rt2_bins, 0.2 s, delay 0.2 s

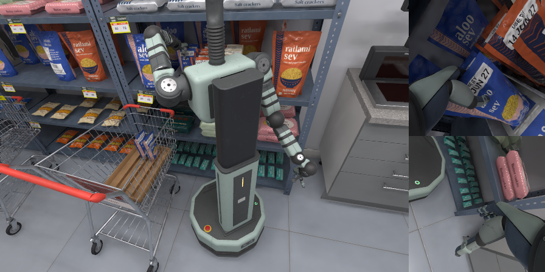R -213 -355 563, -19 -13 -97, 94 -30 -15, 81, tips 13 -10 103, 18 89 104, 3 90 105, -11 90 102. L 646 -90 1070, 17 -20 -96, -62 74 -26, 27, tips 13 -19 105, 18 -59 106, 3 -59 106, -11 -59 102. Base. Camera -704 392 1631, 69 -28 -67, -44 -90 -8

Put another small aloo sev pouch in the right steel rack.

0 128 128 128 128 128 128 0 128 128 128 128 128 128 128 128 128 128 128 128 128 129 143 121 121 138 137 128 128 128 128 128 128 128 127 128 128 128 128 128 128 128
